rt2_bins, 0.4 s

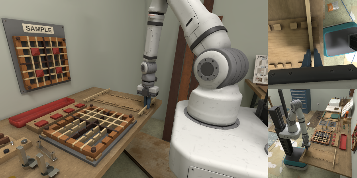R 332 -237 17, 0 -1 -100, -99 14 0, 7. Base. Camera 163 481 361, 31 -90 -31, -94 -33 1

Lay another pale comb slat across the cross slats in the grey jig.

0 128 128 138 128 128 128 255 128 128 128
